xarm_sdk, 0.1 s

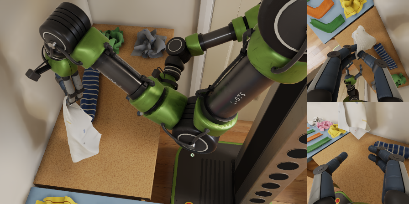R 379 -4 882, 74 57 -34, 62 -78 3, 50, tips 0 -34 146, 12 33 147, -12 33 147. L 512 125 1087, -2 20 -98, 78 -61 -14, 0, tips 0 4 146, 12 -6 147, -12 -5 147. Base. Camera 223 535 1697, 10 -56 -82, -99 -14 -3
right.set_servo_cartesian([379.3, -4.0, 882.0, 174.7, -69.8, 43.4])
right.set_gripper_position(335)
right.move_thumb(0.0, -34.0, 145.7)
right.move_index(11.5, 33.0, 146.6)
right.move_middle(-11.5, 32.9, 146.6)
left.set_servo_cartesian([511.5, 125.4, 1087.4, -171.7, -8.1, 50.6])
left.set_gripper_position(0)
left.move_thumb(0.0, 4.3, 146.3)
left.move_index(11.5, -6.3, 147.2)
left.move_middle(-11.5, -5.5, 147.5)
base.move(0.0, 0.0, 0.0)

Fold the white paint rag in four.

right.move_thumb(0.0, -34.2, 145.8)
right.move_index(11.5, 32.6, 146.9)
right.move_middle(-11.5, 32.7, 146.1)
left.set_servo_cartesian([511.2, 125.3, 1087.3, -171.7, -8.1, 50.6])
left.move_thumb(0.0, -19.3, 132.2)
left.move_index(11.5, 12.2, 137.9)
left.move_middle(-11.5, 14.5, 137.3)
base.move(-0.1, 0.0, 0.0)
